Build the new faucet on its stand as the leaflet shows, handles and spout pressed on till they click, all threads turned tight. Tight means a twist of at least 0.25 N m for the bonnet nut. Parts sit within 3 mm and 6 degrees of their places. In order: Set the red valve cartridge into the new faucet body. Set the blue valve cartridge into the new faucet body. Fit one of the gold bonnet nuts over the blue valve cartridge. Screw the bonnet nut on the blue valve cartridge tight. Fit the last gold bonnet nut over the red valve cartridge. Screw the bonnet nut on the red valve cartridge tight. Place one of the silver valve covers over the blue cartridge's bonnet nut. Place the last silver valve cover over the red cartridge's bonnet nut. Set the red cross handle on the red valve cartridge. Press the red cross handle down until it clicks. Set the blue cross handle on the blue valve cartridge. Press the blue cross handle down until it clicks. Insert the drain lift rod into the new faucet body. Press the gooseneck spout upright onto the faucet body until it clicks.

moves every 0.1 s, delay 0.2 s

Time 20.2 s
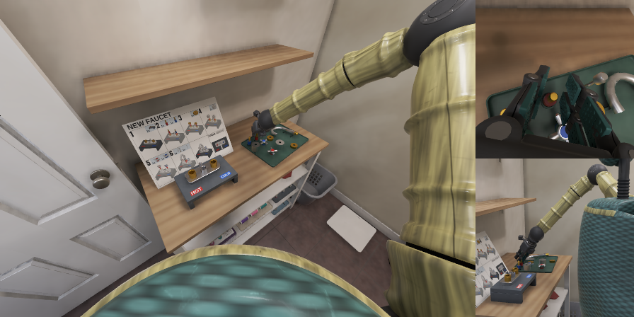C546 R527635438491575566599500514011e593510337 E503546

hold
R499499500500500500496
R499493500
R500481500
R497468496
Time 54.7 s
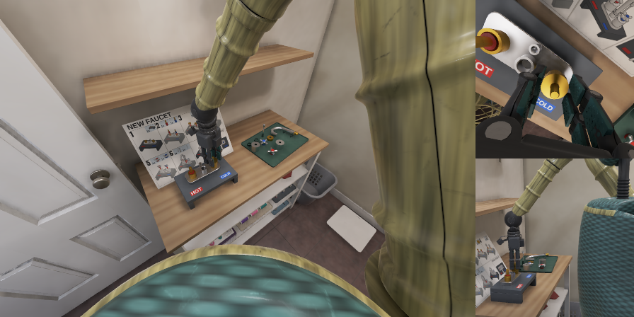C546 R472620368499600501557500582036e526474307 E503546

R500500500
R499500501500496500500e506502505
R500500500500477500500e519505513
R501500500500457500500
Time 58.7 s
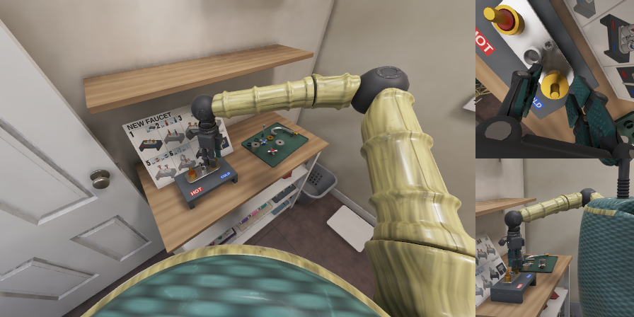C546 R473620368499600500527500596046e591544352 E503546

hold
hold
R500500499
R500500499500509500500
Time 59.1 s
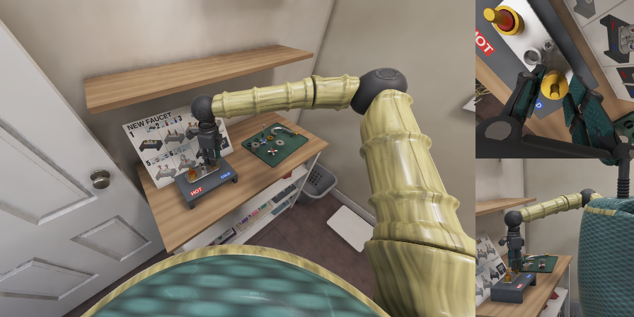C546 R473620368499600500527500596036e590544352 E503546

R500500499500529500500e499493498
R500500499500546500500
R500500499500553500500e497487497
R500500499500554500500
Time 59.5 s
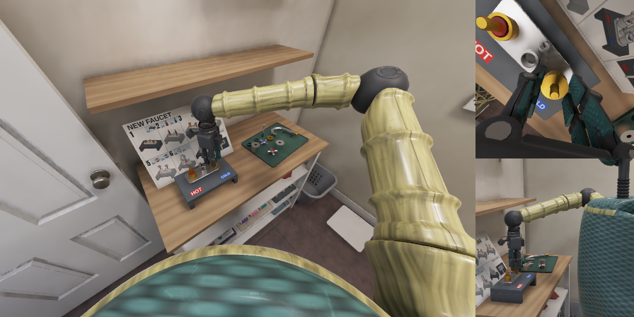C546 R473619368499600501552500585036e590541352 E503546

R499500499500554500500e496487497
R499500499500554500500
R499500499500553500500e496484496
R499500499500553500500e495484496
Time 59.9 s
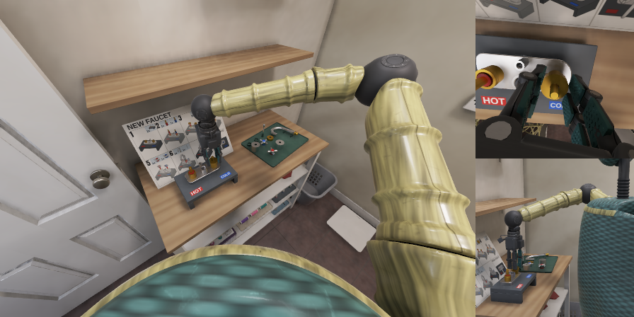C546 R473619368499600501598501522036e588535350 E503546

R499500499500553500500e495485496
R499500499500554500500
R499500499500554501500e493482494
R499500499500553501500
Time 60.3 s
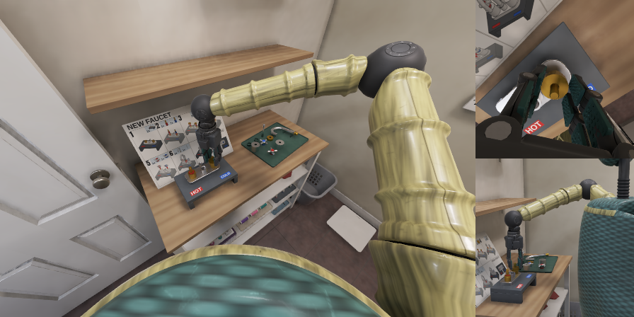C546 R473620368499600501584501446036e586528348 E503546

R499500499500553501500e492482494
R498500499500554500500
R498500499500554500500e489480493
R498500500500554500500
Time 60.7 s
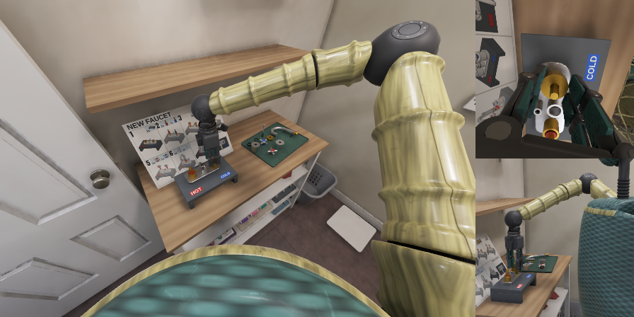C546 R473620368499600501520501402036e582519345 E503546

R498500500500555500500e487477490
R499500500500556500500
R499500500500556500500e484475488
R499500500500555500500
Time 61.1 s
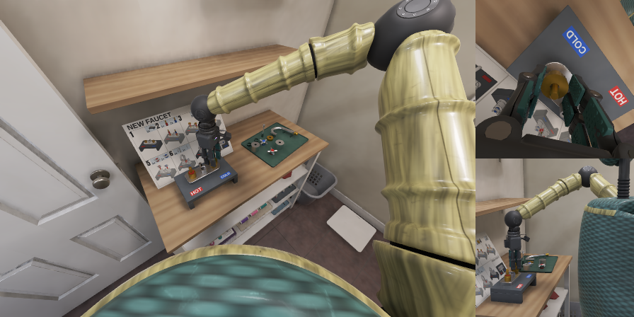C546 R473620368499600501442500418036e576509341 E503546

R499500500500556500500e480474486
R499500500500557500500
R499500500500558500500e475473483
R499500500500558500500
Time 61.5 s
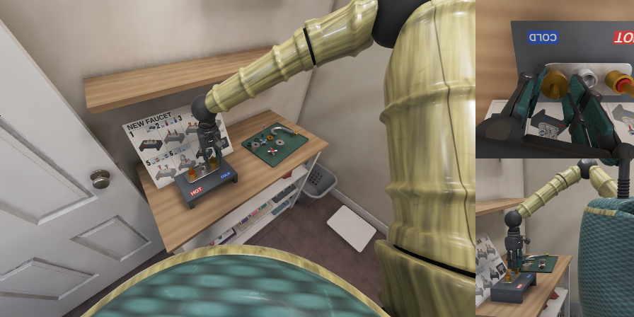C546 R473620368499600500401499488036e568498335 E503546

R499500500501558500500e469473479
R500500500501559499500
R500500500500559499500e463475476
R500500500500558500500
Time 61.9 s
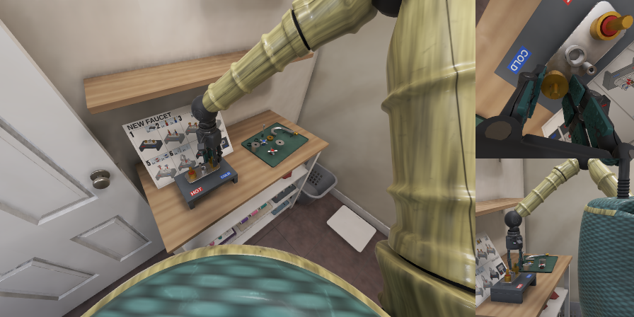C546 R472620368499600500419499559036e559490329 E503546

R500500500500558499500e460480474
R500500500500559499500
R500500499500558499500e458485474
R500500499500543499500
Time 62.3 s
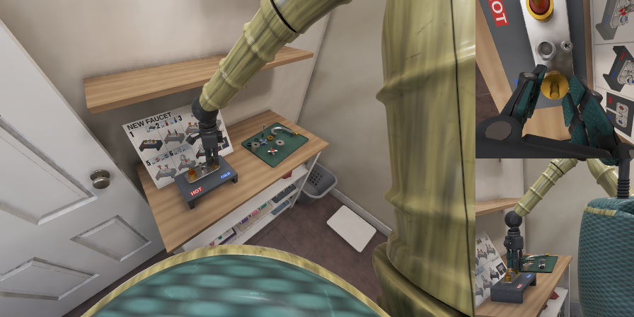C546 R472620368498600501505500600036e538478315 E503546

R500500499500520499500
hold
hold
R500500499500499499510
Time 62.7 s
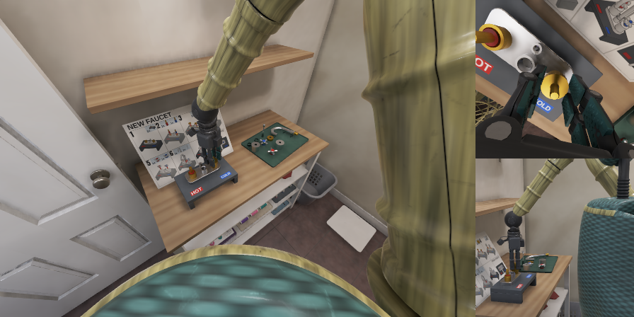C546 R472620368498600501553500585036e531475310 E503546

hold
hold
hold
R500499500500494500500
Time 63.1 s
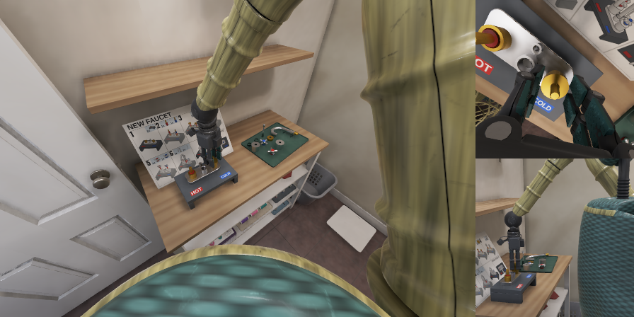C546 R472620368499600501553500585046e530475310 E503546

R500500500500475500500e520505512
R500500500500455500500
R501500501500446500500e539515525
R500500501500445500500
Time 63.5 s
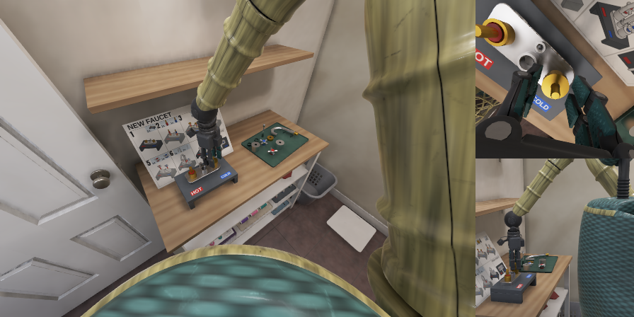C546 R472620368499600501530499595046e537477315 E503546

R500500500500445500500e538520525
R500500500500445500500
R500501500500445500500e536525524
R500501500500445500500
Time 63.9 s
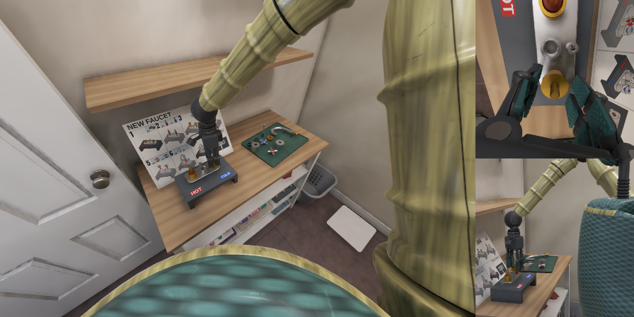C546 R472620368499600501450499587046e553485325 E503546

R499500500500445500500e531528522
R499500500500445500500
R500500500500445500500e526528518
R500500499500445500500
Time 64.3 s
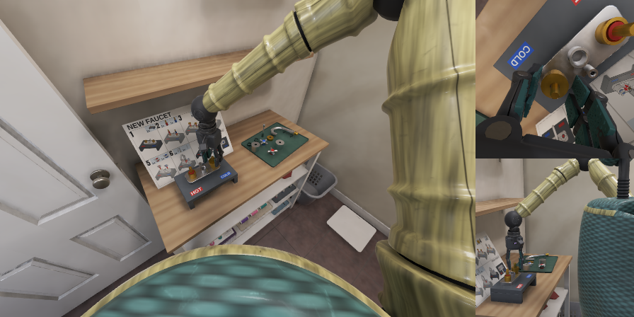C546 R472620368499600501402499522046e567497334 E503546

R500500499500445500500e521528515
R499500500500445500500
R500501500500445500500e516528514
R500501500500445500500e515527513
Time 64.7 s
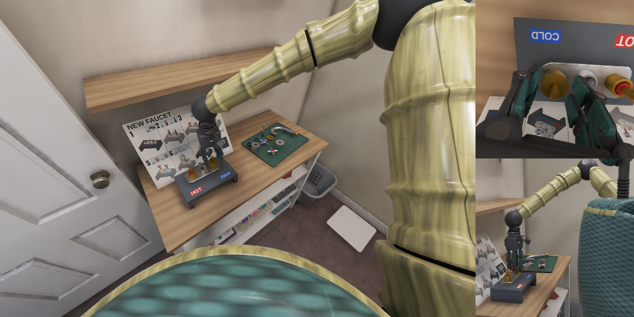C546 R472620368499600501412499452046e574505339 E503546

R500501500500445500500e513525511
R500500500500445500500e511523509
R499500499500446500500e510522508
R499500499501447500500e510520507
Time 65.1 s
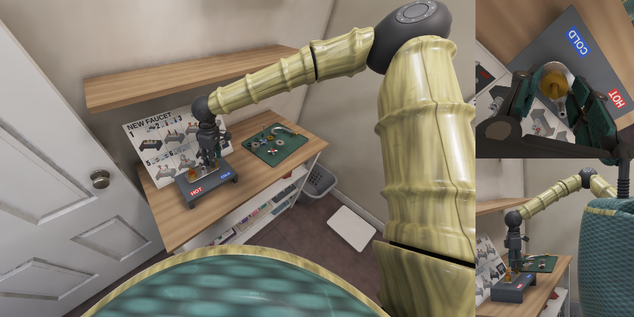C546 R473620368499600500486500401046e582519345 E503546

R500500500501447500500e508520507
R500500500500447500500
R500500500500448500500e506518506
R499500500500448500500e506519506
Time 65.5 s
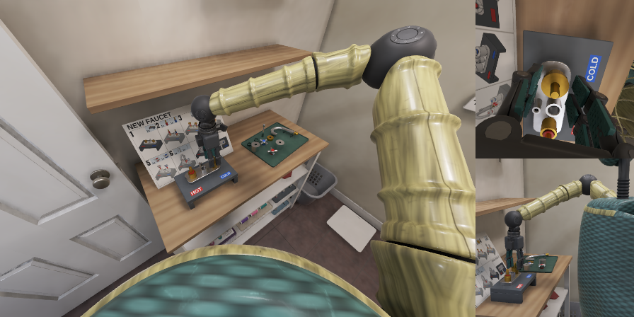C546 R473620368499600501553501415046e585525347 E503546

R500500500500447500500e505518505
R500501499500447500500e505517504
R500500499501447500500e504516504
R500500500501447500500e504515504
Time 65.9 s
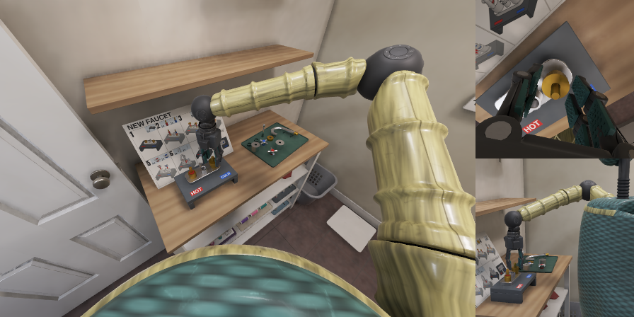C546 R473620368499600500599501487046e588535350 E503546

R500500500500448500500e502515504
R499500500500448500500e502513503
R500500500500447500500e502513503
R500500499500447500500e502513503
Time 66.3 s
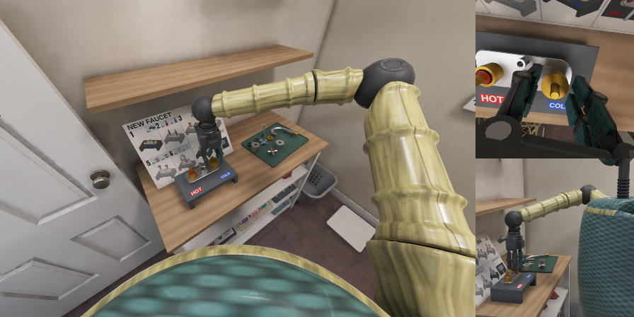C546 R473620368499600500579501561046e590541352 E503546

R500500499500457500500
R500500500501478500500e500505501
hold
R499500500500500500500
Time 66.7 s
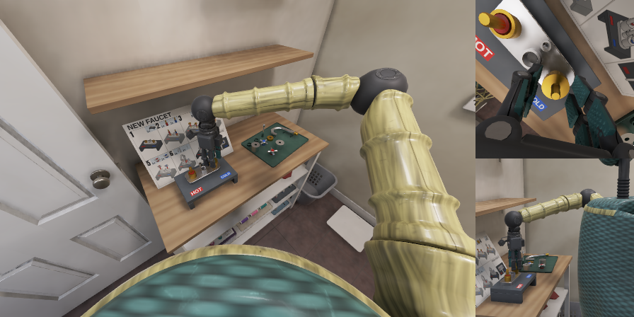C546 R473620368499600500524500597046e591545352 E503546

hold
R500500500500500500479
hold
hold
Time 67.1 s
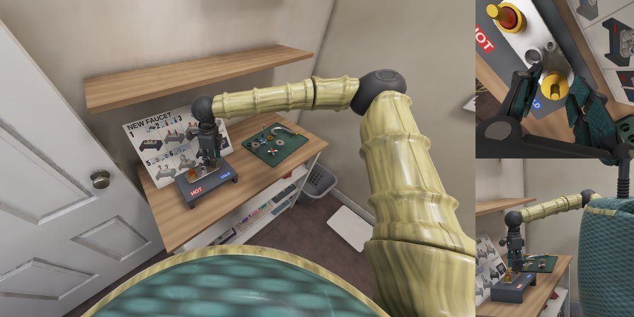C546 R473620368499600501522499597046e591545353 E503546

hold
hold
hold
R499500499500510500500
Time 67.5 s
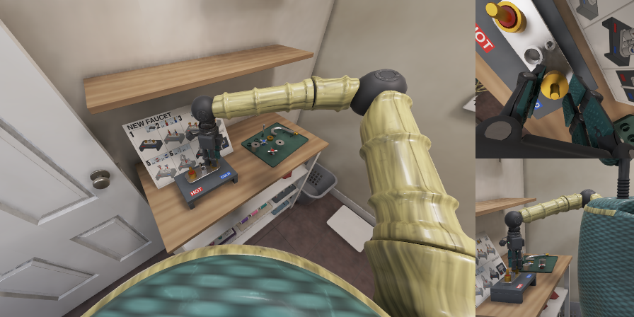C546 R473620368499600501522499598036e591545352 E503546

R499500499500531500500e497494499
R499500499499547500500
R499500499499553500500e498487497
R499500499500554500500e498487497
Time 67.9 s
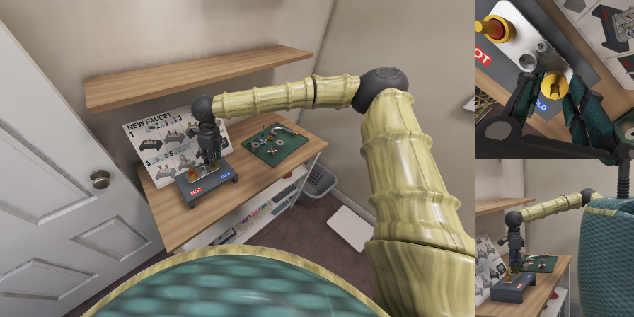C546 R473620368499600501558500581036e590542352 E503546

R499500499500553500500e498487497
R499500499500553500500e496486497
R499500499500554500500
R499500499500554500500e495484496
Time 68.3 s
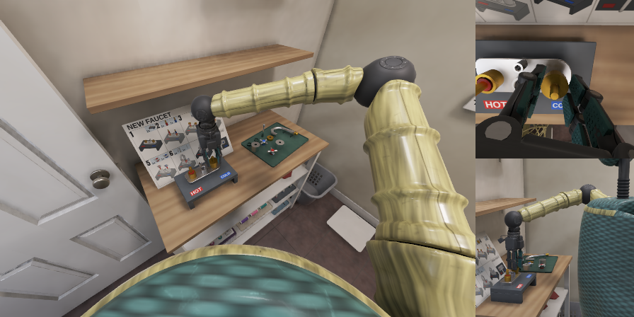C546 R473620368499600501599501516036e588536351 E503546

R499500499500553500500
R499500499500553501500e495484495
R499500499500553501500e495484495
R499500500500553500500e493483495
